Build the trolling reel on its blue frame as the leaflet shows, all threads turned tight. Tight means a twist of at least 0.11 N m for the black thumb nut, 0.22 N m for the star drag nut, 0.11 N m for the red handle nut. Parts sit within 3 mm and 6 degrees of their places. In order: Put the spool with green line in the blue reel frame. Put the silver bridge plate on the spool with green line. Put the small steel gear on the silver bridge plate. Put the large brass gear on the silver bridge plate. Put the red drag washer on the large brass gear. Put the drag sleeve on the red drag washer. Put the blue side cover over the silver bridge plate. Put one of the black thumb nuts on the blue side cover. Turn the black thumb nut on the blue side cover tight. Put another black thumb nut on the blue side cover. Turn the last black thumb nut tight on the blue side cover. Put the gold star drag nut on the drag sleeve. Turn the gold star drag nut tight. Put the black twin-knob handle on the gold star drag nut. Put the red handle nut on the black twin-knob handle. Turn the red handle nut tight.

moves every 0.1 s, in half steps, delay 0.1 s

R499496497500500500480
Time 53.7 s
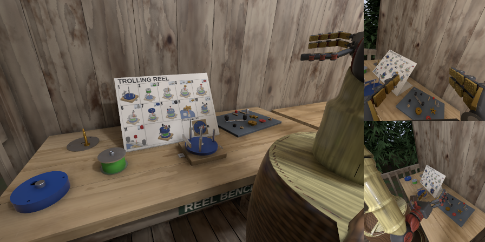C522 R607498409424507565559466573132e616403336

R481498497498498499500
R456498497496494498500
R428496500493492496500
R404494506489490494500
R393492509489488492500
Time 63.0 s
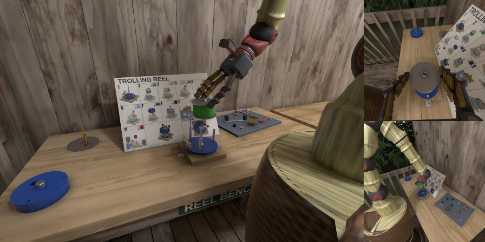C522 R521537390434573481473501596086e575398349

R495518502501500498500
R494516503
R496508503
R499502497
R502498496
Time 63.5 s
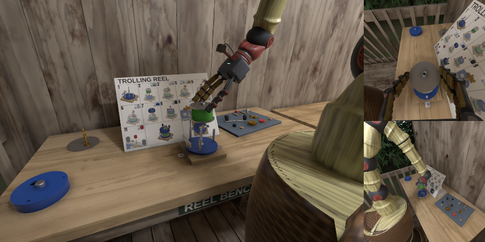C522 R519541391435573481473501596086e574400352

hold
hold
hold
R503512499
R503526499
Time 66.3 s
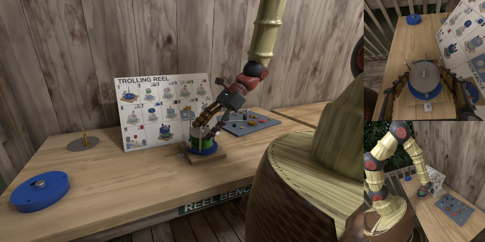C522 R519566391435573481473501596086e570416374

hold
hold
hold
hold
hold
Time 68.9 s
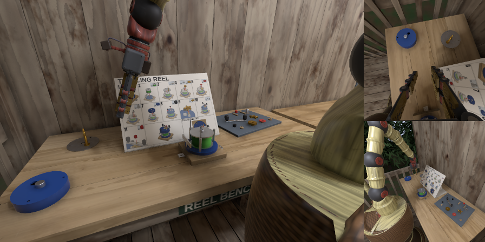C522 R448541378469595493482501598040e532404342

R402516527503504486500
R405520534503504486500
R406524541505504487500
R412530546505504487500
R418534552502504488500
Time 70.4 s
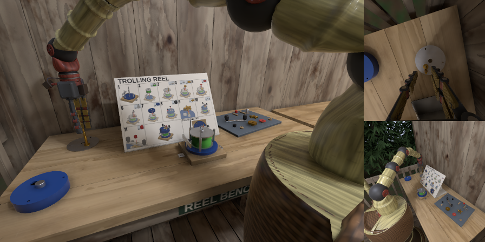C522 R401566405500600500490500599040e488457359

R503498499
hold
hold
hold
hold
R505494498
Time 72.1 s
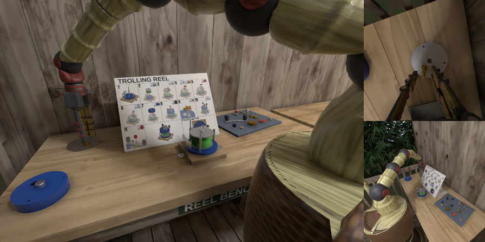C522 R403576406501600500491500600040e487462361

hold
hold
hold
R504502497500500500460
R504508497
hold
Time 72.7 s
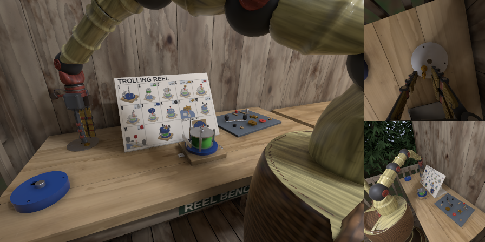C522 R403577406501600500491500600039e487463361

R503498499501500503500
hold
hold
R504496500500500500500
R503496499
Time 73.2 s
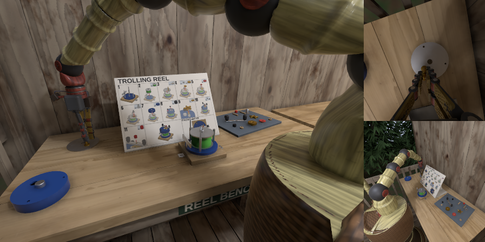C522 R403578406500600500491500600009e487462361

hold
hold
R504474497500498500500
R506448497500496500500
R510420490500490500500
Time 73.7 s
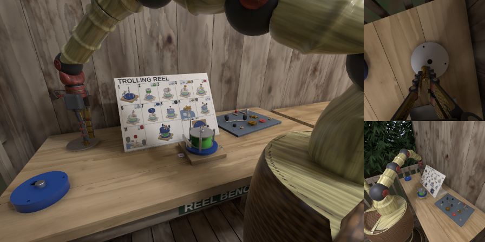C522 R403573406500600500489500599008e488459360

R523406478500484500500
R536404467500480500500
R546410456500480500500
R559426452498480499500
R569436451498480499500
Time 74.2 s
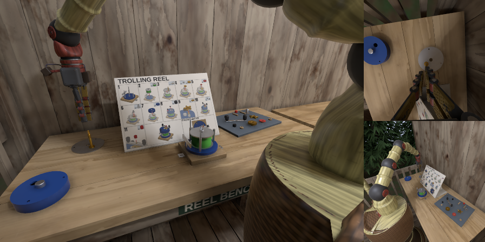C522 R413550397499600500472500596000e499435353

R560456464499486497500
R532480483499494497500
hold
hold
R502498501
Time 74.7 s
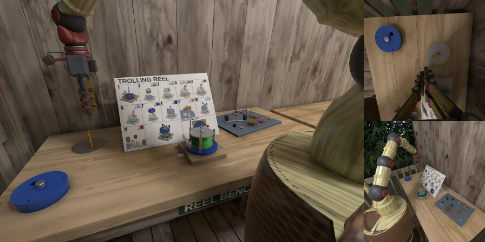C522 R420546392500600500466500594000e504428350

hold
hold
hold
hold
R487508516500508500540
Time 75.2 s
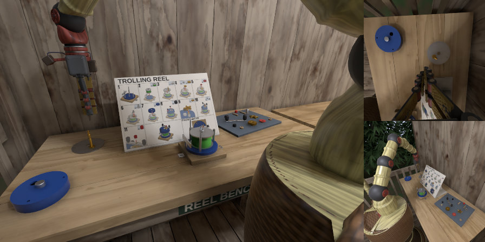C522 R420545392500600500466500594000e504427349

R472522531500518500500
R469552538500524500500
R470572536500528500500
R478570525502526501500
R485554515501520503500
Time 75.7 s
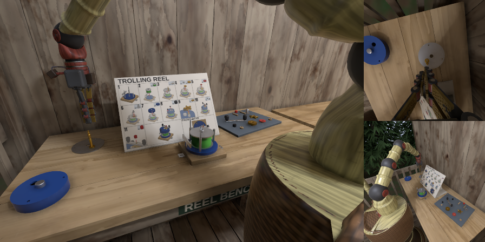C522 R412560401501600499487501599008e495443356

R494532506501512503500
R502518501502508501500
R504506500
R503502499
hold
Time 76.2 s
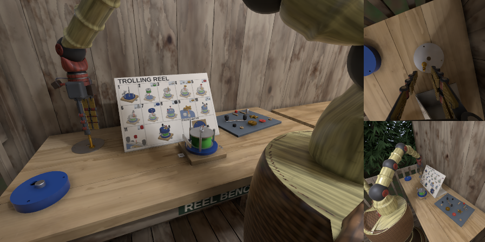C522 R411566402501600500494500600040e493447357

R503498499
hold
hold
R503516499499502502500
R501536498
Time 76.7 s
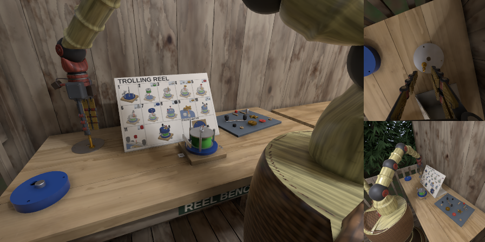C522 R410567402500600500494500600040e493448358

R501544498
R500532500502500501500
R503520499
R505508498
hold
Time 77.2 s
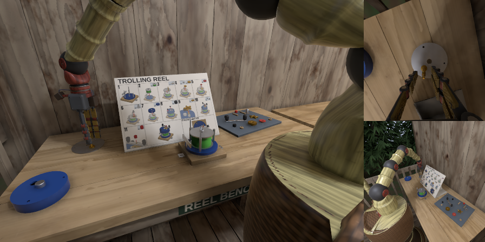C522 R410576402500600500495500600040e491453358

R503498499
hold
hold
hold
hold
R503500499500500500460
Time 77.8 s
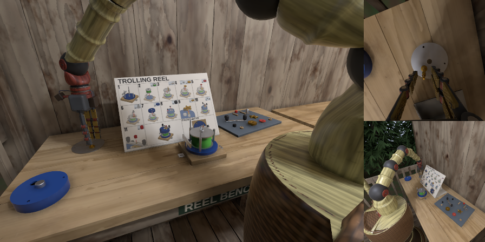C522 R410576402500600500495500600040e491453358

R503504499
hold
hold
hold
hold
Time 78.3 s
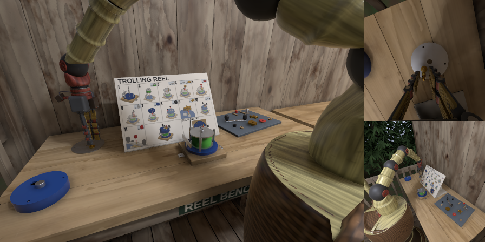C522 R410577402500600500495500600018e490454359

hold
hold
R503474499500498500500
R504446497499494502500
R510416490501488503500
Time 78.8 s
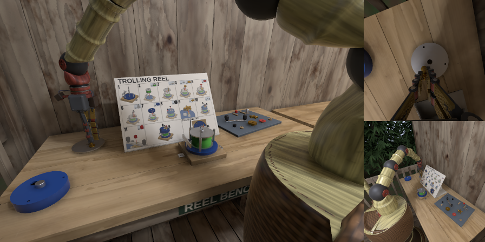C522 R410573402500600500493500600008e492450358

R523402478500482500500
R535400464500480500500
R547408455500478500500
R562422451501478498500
R573432453501478498500
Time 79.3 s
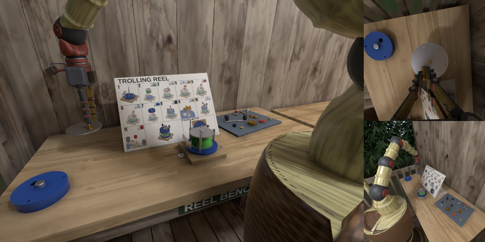C522 R420549392499600501474499597008e504428349

R583442454498478499500
R592450458498478499500
R599460467499478497500
R603468473499478497500
R607474482499478497500
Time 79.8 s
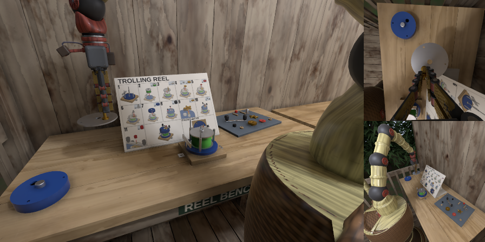C522 R444538381499600501454499589008e523409341

R608478492500478500500
R610484497500478500500
R611488504499478497500
R611492513499478497500
R610496520501478498500
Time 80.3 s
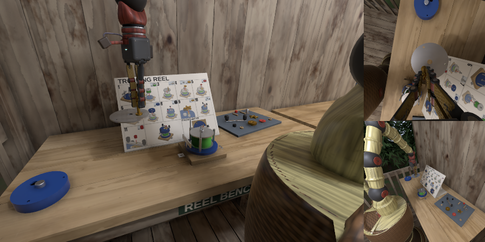C522 R473535381499600500437499577008e543399336

R609498526501478498500
R608500530501478498500
R605502537501478498500
R603506541501478498500
R597510543501480498500
